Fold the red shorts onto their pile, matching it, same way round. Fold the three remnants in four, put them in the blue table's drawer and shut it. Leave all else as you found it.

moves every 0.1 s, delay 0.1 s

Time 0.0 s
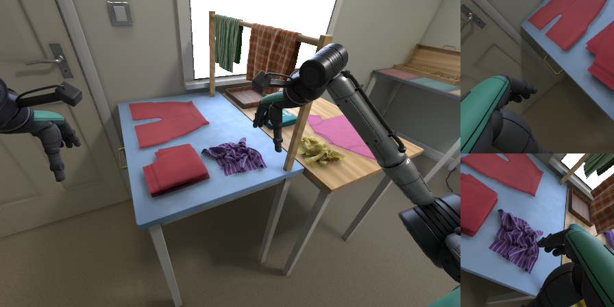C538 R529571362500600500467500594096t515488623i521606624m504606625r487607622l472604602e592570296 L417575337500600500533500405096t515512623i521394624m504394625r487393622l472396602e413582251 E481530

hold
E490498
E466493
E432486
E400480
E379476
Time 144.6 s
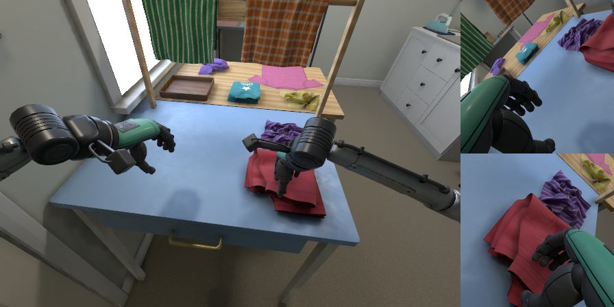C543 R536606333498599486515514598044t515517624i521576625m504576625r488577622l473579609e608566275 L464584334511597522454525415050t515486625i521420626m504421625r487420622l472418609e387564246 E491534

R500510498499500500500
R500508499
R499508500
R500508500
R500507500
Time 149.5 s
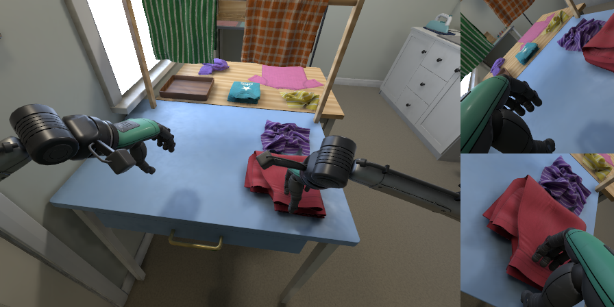C543 R542607324498599485516515598044t515517624i521576626m504576626r488577622l473579609e615563268 L464584334511597522454525415050t515486625i521420626m504421625r487420622l472418609e387564246 E491534

R510469503505499499500
R511469504504499499500
R513472507504497500500
R517475511504496500500
R519477511503496500500
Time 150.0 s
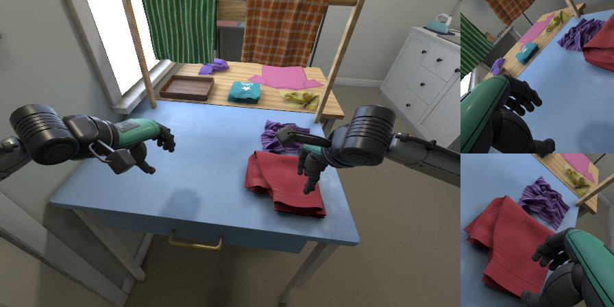C543 R548591328499600494512506599044t515517624i521577626m504576626r488577622l473579609e620555266 L464584334511597522454525415050t515486625i521420626m504421625r487420622l472418609e387564246 E491534

R519477511503496500500
R518477512503495499500
R517479511503496499500
R511487507502498500500
hold
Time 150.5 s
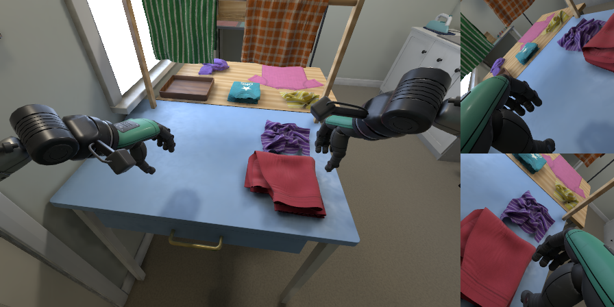C543 R558579334500600499505501600044t515517624i521577626m504576626r488577622l473579609e625544259 L464584334511597522454525415050t515486625i521420626m504421625r487420622l472418609e387564246 E491534

hold
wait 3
R499500499
hold
hold
R500500500
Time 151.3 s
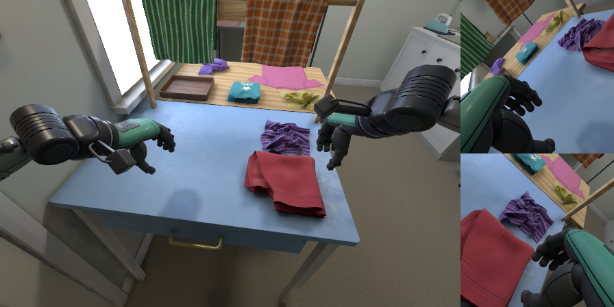C543 R558579334500600500504500600044t515517624i521577626m504576626r488577622l473579609e625543259 L464584334511597522454525415050t515486625i521420626m504421625r487420622l472418609e387564246 E491534

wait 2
B494497497
B483492492
B471487486
B461483482
B454480479
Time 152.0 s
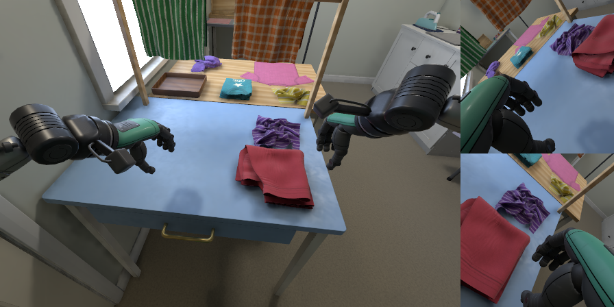C543 R558579334500600499504501600044t515517624i521577626m504576626r488577622l473579609e626543257 L464584333512597521454524414050t515486625i521420626m504421625r487420622l472418609e388563244 E491534

B450479477
B449479476
B452479477
B457481480
B465485484
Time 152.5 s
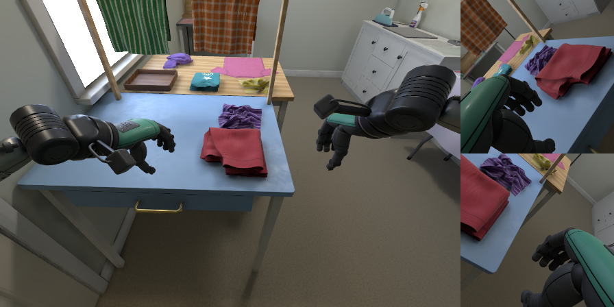C543 R558579334500600500504500600044t515517624i521577626m504576626r488577622l473579609e625543259 L464584334511597522454525415050t515486625i521420626m504421625r487420622l472418609e386564246 E491534

B476490488
B488495494
hold
hold
hold
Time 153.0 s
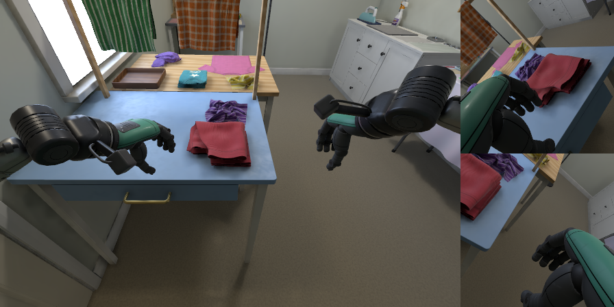C543 R558579334500600500504500600044t515517624i521577626m504576626r488577622l473579609e625543259 L464584334511597522454525415050t515486625i521420626m504421625r487420622l472418609e387564246 E491534

hold
hold
hold
hold
hold
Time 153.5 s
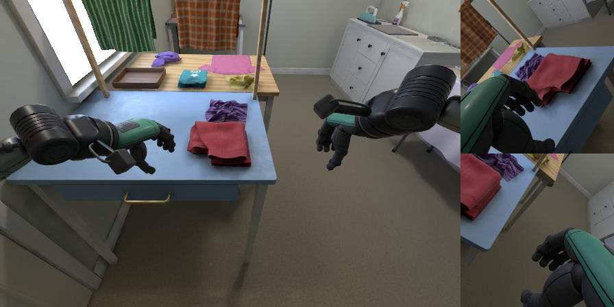C543 R558579334500600500504500600044t515517624i521577626m504576626r488577622l473579609e625543259 L464584334511597522454525415050t515486625i521420626m504421625r487420622l472418609e386564246 E491534

E510501
E534502
E563503
E581504
E578504
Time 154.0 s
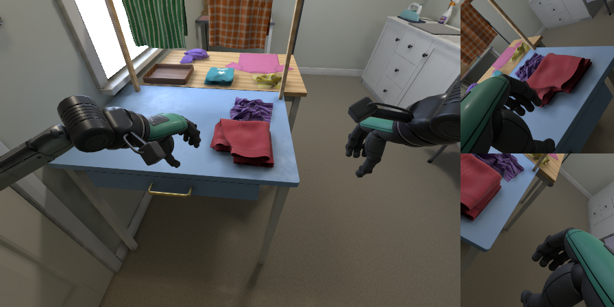C544 R574579324500600500520500598044t515517624i521577626m504576626r488577622l473579609e628543239 L481584339515597520441525423050t515486625i521420626m504421625r487420622l472418609e391564264 E501535

E554503
hold
hold
hold
hold
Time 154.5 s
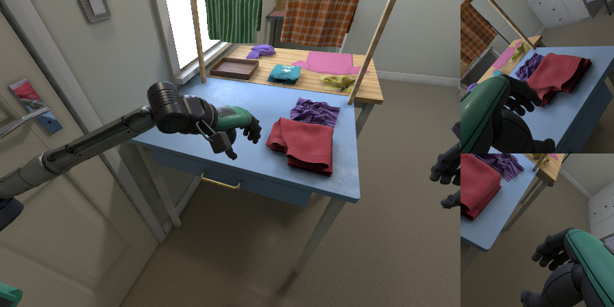C544 R595579305500600500542500591044t515517624i521577626m504576626r488577622l473579609e627543209 L507584340519597516425525439050t515486625i521420626m504421625r487420622l472418609e402563289 E514536

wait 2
L492510497503497497500t500498500i500503500m500503500r500503500l500501500
L484520494507493494500t500495500i500505500m500505500r500505500l500507500
L480523492508492492500i500505500m500505500r500505500l500509500
L481522492508492492500t500495500i500506500m500505500r500506500l500504500
L482524492508492492500t500495500i500505500m500504500l500504500
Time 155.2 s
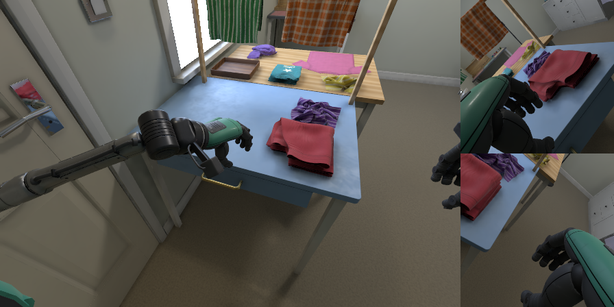C544 R595579305500600500543500591044t515517624i521577626m504576626r488577622l473579609e627543209 L502590339525594525432535435042t515482625i521425626m504425625r487424622l472423609e395564280 E514536

L482524493508492493500t500497499i500503499m500501499
L482524493508492493500t501486497i500508498m500504499
L483524494508492493500t500497500i500502500m500501500r500501500
L486526500509492493500t500490498i500506499m500503499
L489529507509492494500t499505501i500497501m500499501
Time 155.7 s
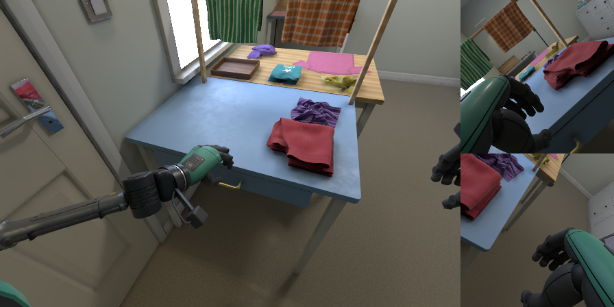C544 R595579305500600500543500591044t515517624i521577626m504576626r488577622l473579609e627543209 L493603335532585542449553433025t516471623i521433624m504430625r487429622l472427609e387567264 E514536

L491531509509491495500
L491530510510491496500m500499501
L491530510510491496500e532543457
L491529510510491495500e542542453
L492526508509492496500e548537454
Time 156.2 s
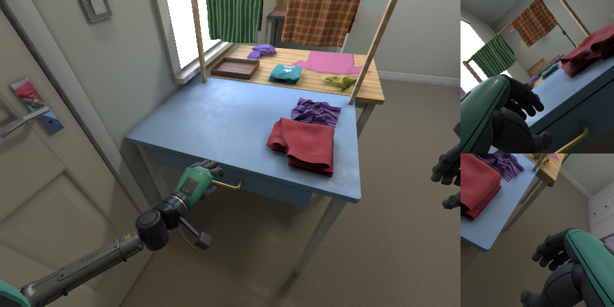C544 R595579305500600500543500591044t515517624i521577626m504576626r488577622l473579609e627543209 L487618341532572561466569436031t515476624i521430625m504429626r487429622l472427609e397588244 E514536

L493524506507493497500e542525468
L494520505506494497500e523512488
L497510504
L500502502
hold
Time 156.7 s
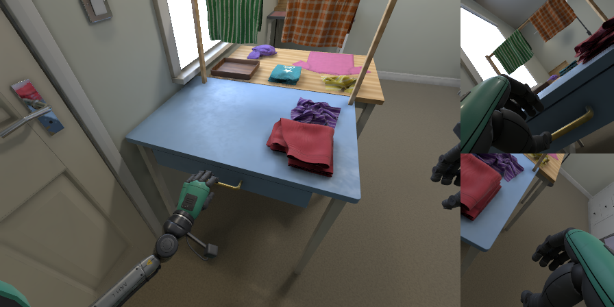C544 R595579305500600500543500591044t515517624i521577626m504576626r488577622l473579609e627543209 L484630345529563572477578442031t515476624i521430625m504429626r487429622l472427609e413599231 E514536

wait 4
L500499500
hold
hold
L500501500501500500500i500501500m500501500r500501500
L502507505503500499500t500498500r500502500l500502500
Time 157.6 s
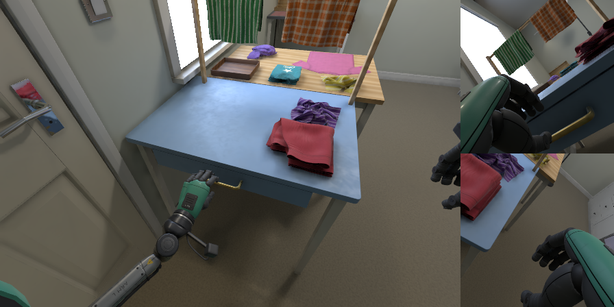C544 R595579305500600500543500591044t515517624i521577626m504576626r488577622l473579609e627543209 L484629345529562573477578442031t515476624i521430625m504429626r487429622l472427609e413599231 E514536

L504513511505500498500t501491498i500505499m500503499
L504516514506500498500t500498500i500502500m500501500
L504516514506500498500t501492498i500505499m500503499
L505512512t500501501i500500501m500501500
L504508510t500503501i500498500
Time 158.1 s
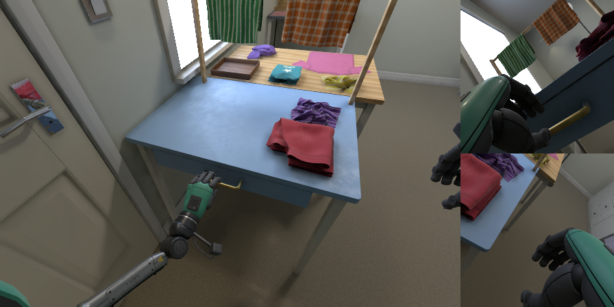C544 R595579305500600500543500591044t515517624i521577626m504576626r488577622l473579609e627543209 L486636350531555578480584449024t515471623i521434625m504432625r487431622l472429609e412599243 E514536

L504507510500500500500
L504506510
L504506510
L504507510
L504507510
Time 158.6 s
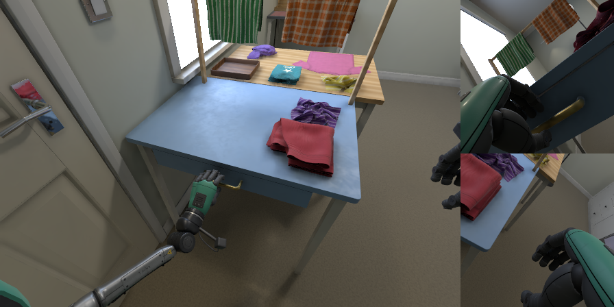C544 R595579305500600500543500591044t515517624i521577626m504576626r488577622l473579609e627543209 L488640356531554578480584450027t515474624i521432625m504432625r487431622l472429609e416600249 E514536

L503506509
L502503505
hold
hold
Lt500497500i500502500m500502500r500503500l500503500
Lt500495500i500504500m500504500r500506500l500505500
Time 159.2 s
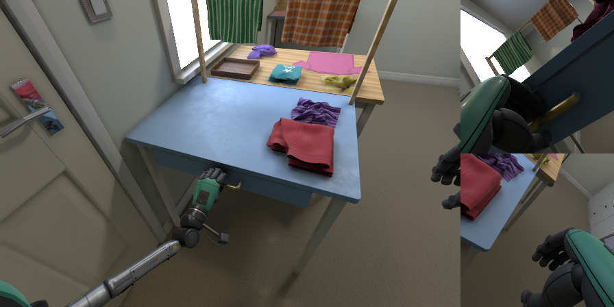C544 R595579305500600500543500591044t515517624i521577626m504576626r488577622l473579609e627543209 L490642360531554578480584450027t515474624i521432625m504432625r487431622l472429609e419601253 E514536

Lm500504500l500505500
Lt500496500i500504500m500504500r500506500l500506500
L500500500t500496500i500504500m500504500r500506500l500506500
Lt500496500i500504500m500504500r500506500l500506500
Lt499496500i500504500m500504500r500506500l500506500
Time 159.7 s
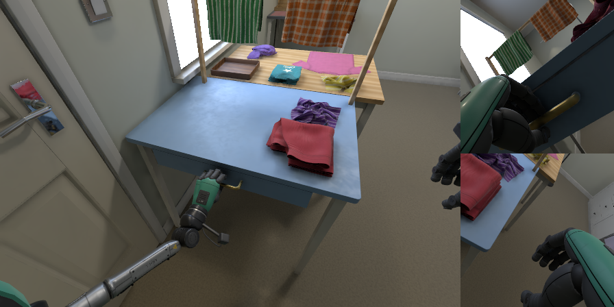C544 R595579305500600500543500591044t515517624i521577626m504576626r488577622l473579609e627543209 L490642360531554578480584450017t516469624i521436625m504437625r487438622l472436609e419601253 E514536

Lt499496500i500504500m500504500r500506500l500506500
Lt499500500i500504500m500505500r500506500l500506500
Lt500501500i500504500m500505500l501505500
Li500504500m500505500
Li500505500m500505500
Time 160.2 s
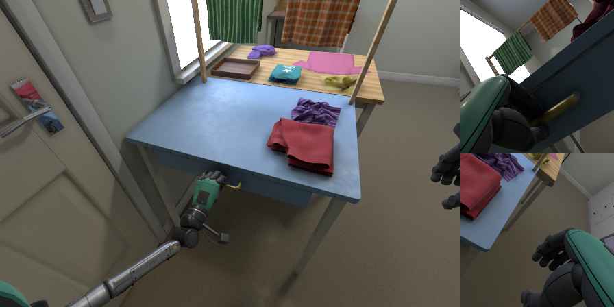C544 R595579305500600500543500591044t515517624i521577626m504576626r488577622l473579609e627543209 L490643360531554578480584450007t515466625i521443625m504445625r487448622l472446610e419601253 E514536

Li500505500
Lt500497499i500501500m500499500r500502500
Lt502482494i499506497m500502498l500502499
Lt504468486i499513493m500506496r500502500
Lt505460478i499518490m501510494l501503499
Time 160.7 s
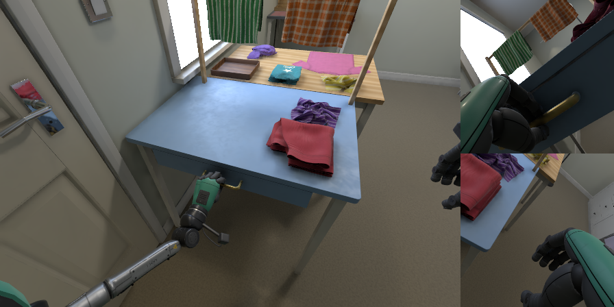C544 R595579305500600500543500591044t515517624i521577626m504576626r488577622l473579609e627543209 L490643360531554578480584450001t515465624i521449625m504448625r487450622l472447610e419601253 E514536

Lt505463480m501507496r501507497
Lr502508496
Ll502506498
Lm500505498r501506497
Lr501505498
Lm500505497r501504498
Lm500505497r501505498
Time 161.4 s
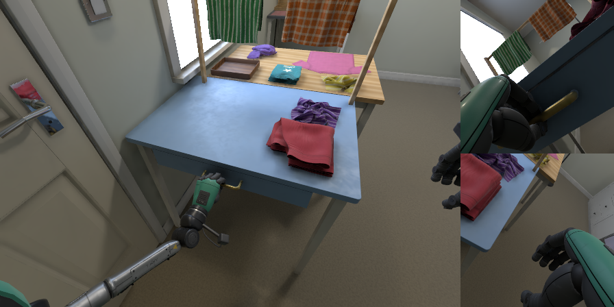C544 R595579305500600500543501591044t515517624i521577626m504576626r488577622l473579609e627543209 L490643359531554578479584450000t515461623i520452623m505454622r488452622l472446610e419601253 E514536

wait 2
L498497497i500515493r501503498
L497497494
L497497492
L496497489i500516492r501506497
L495497487t505464480i500517491l501504499
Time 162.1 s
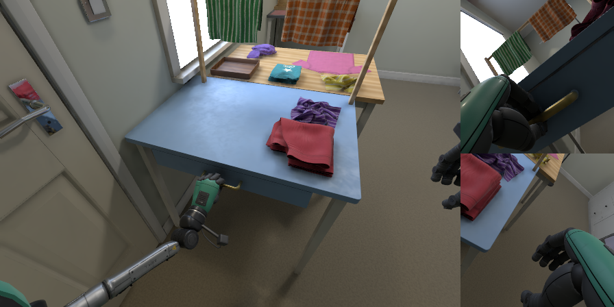C544 R595579304500600499543501591044t515517624i521577626m504576626r488577622l473579609e627543208 L489643358531554578479584450000t515461623i520451624m505453623r487451622l472446610e418600252 E514536

L495497486
L495497486r502505498
L495497487
L495497487e496501487
L495497487
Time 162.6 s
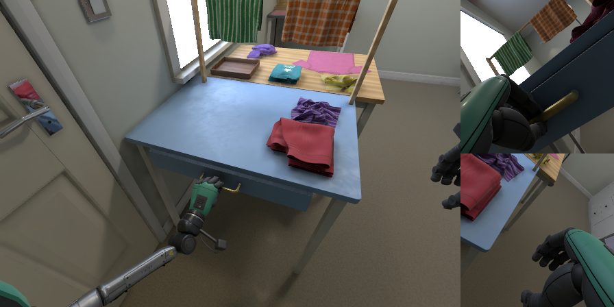C544 R595579304500600499543501591044t515517624i521577626m504576626r488577622l473579609e627543208 L488643355531554578479584450000t515461623i520451624m505453623r487451622l472445610e416600250 E514536

L495497486
L495497487
L496497489
hold
hold
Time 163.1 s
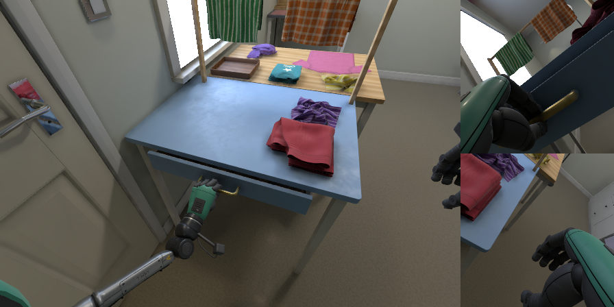C544 R595579304500600499543501591044t515517624i521577626m504576626r488577622l473579609e627543208 L487643352531554578479584450000t515461623i520451624m505453623r487451622l472445610e415600247 E514536

hold
L495497486
L492497480
L491497477
L492497478
L492498478
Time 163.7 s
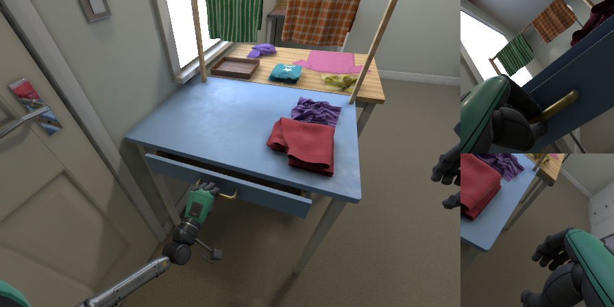C544 R595579304500600499543501591044t515517624i521577626m504576626r488577622l473579609e627543208 L485643348531554578479584450000t515461623i520451624m505453623r487451622l472445610e412599244 E514536

L492498478
L491498477
L491498477
L492498477
L492498478
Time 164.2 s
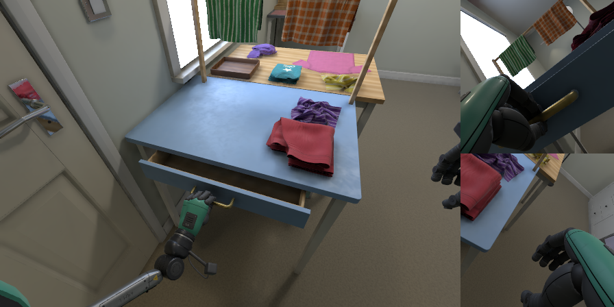C544 R595579304500600499543501591044t515517624i521577626m504576626r488577622l473579609e627543208 L482643340531554578479584450000t515460623i520451624m505453623r487451622l472445610e408597240 E514536

L492498477
L492498477e491493485
L492498477e492493485
L492499477e491493486
L492499477e490492487
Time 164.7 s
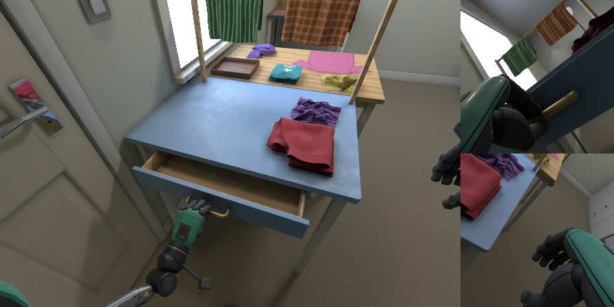C544 R595579304500600499543501591044t515517624i521577626m504576626r488577622l473579609e627543208 L479643332531554578480584450000t515460623i520451624m505453623r487451623l472445610e404594235 E514536

L492499477e490491488
L492499477e491491488
L492499478
L494499483
hold
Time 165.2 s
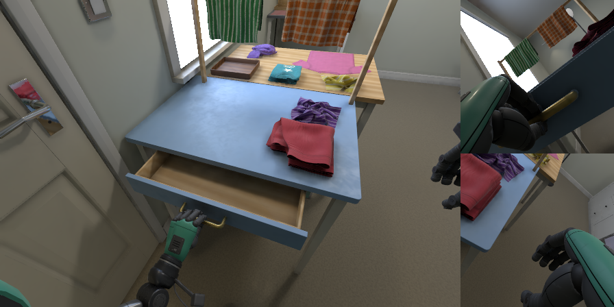C544 R595579304500600499543501591044t515517624i521577626m504576626r488577622l473579609e627543209 L476643324531554579480584450000t515460623i520451624m505453623r487451623l472445610e401591231 E514536

hold
hold
L496499488
L495499485
L495499483
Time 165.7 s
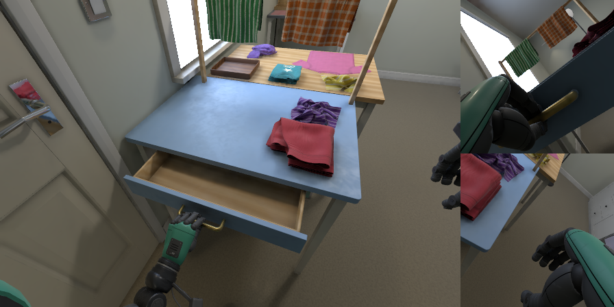C544 R595579304500600499543501591044t515517624i521577626m504576626r488577622l473579609e627543208 L475643323531554579480584450000t515460623i520451624m505453623r487451623l472445610e400590230 E514536

L495499483
L494499483
L494499483
L495499483
L495499484
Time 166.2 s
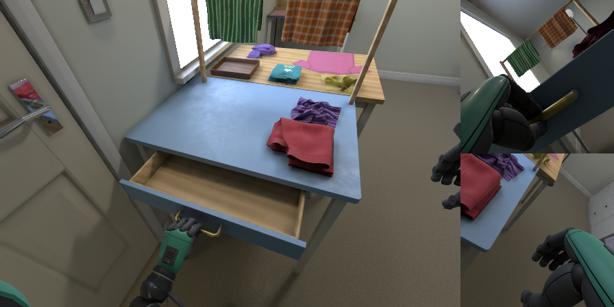C544 R595579304500600499543501591044t515517624i521577626m504576626r488577622l473579609e627543209 L473643318531554579480584450000t515460623i520451624m505453623r487451623l472445610e398588228 E514536

L495499483
L495499483
L494499483
L494499483
L495499483
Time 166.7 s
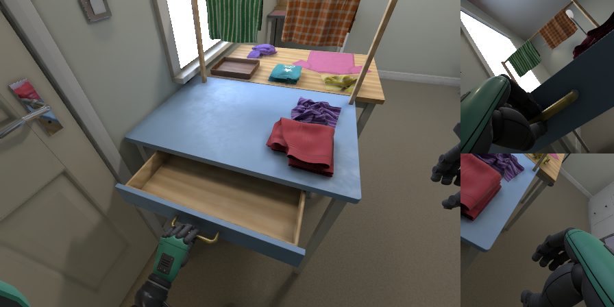C544 R595579304500600499543501591044t515517624i521577626m504576626r488577622l473579609e627543208 L471643314531554579480584450000t515460623i520451624m505453623r487451623l472445610e396586227 E514536

L495499484
L496499486
hold
hold
hold
L497499488
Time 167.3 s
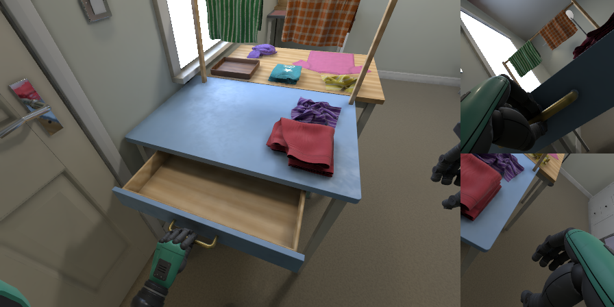C544 R595579304500600499543501591044t515517624i521577626m504576626r488577622l473579609e627543209 L470643311531554579480584450000t515460623i520451624m505453623r487451623l472445610e395585226 E514536

L496499485
L495499484
L495499484
L495499483
L496499484
